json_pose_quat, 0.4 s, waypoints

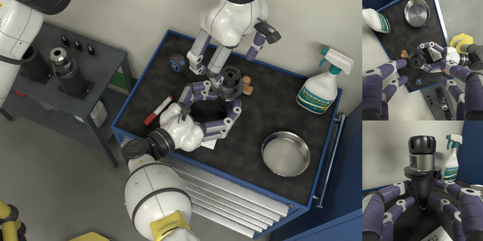R 815 319 1036, 93 34 -16, 34 -94 0, 68, tips 30 -47 235, 29 47 234, -29 40 234, -29 -38 233. L 799 311 1268, 0 0 -100, -92 -39 0, 99, tips 29 62 234, 29 -62 235, -29 -62 235, -29 63 235. Camera 512 -135 1987, 14 41 -90, 94 -35 -1
{"right": {"position": [0.815, 0.319, 1.036], "rotation": [0.113, -0.749, -0.132, -0.640], "gripper": 0.068, "thumb": [0.030, -0.047, 0.235], "index": [0.029, 0.047, 0.234], "middle": [-0.029, 0.040, 0.234], "ring": [-0.029, -0.038, 0.233]}, "left": {"position": [0.799, 0.311, 1.268], "rotation": [0.001, -0.832, 0.554, -0.001], "gripper": 0.099, "thumb": [0.029, 0.062, 0.234], "index": [0.029, -0.062, 0.235], "middle": [-0.029, -0.062, 0.235], "ring": [-0.029, 0.063, 0.235]}}

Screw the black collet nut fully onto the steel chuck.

{"right": {"position": [0.816, 0.319, 1.035], "rotation": [0.114, -0.748, -0.132, -0.640], "gripper": 0.101, "thumb": [0.030, -0.063, 0.235], "index": [0.029, 0.063, 0.234], "middle": [-0.029, 0.063, 0.235], "ring": [-0.029, -0.062, 0.235]}, "left": {"position": [0.787, 0.308, 1.285], "rotation": [0.001, -0.832, 0.554, 0.000], "index": [0.029, -0.063, 0.235], "middle": [-0.029, -0.063, 0.235]}}
